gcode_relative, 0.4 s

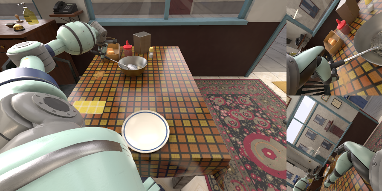R 478 -96 980, -20 98 10, 98 20 5, 96, tips 15 -12 123, 21 106 124, 4 106 125, -13 107 122. L 438 783 882, -21 15 -97, -63 -77 1, 7, tips 17 -32 106, 18 -62 107, 6 -45 62, -10 -43 56. Camera 104 59 1258, 50 52 -69, 72 -70 -1

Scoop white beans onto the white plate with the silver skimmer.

T2 G91 G1 X2.3 Y-2.5 Z-16.5 A-4.6 B-5.3 C0.3 S0.0
